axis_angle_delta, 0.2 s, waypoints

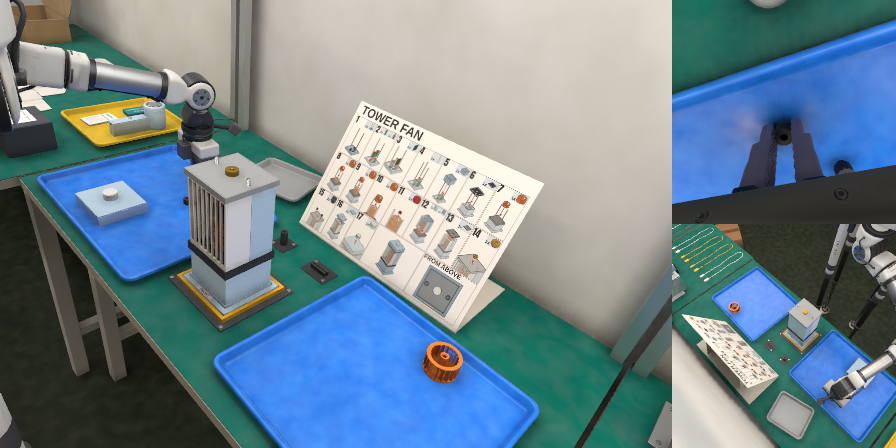R 742 184 19, 1 1 -100, -30 -95 -1, 16. Base. Camera 36 -550 607, 74 38 -56, 52 -84 13

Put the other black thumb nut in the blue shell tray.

position: 0.0 0.0 0.1; rotation: 0.18 -0.41 0.89 0.1; gripper: 2.8
base: 0.0 0.0 0.0
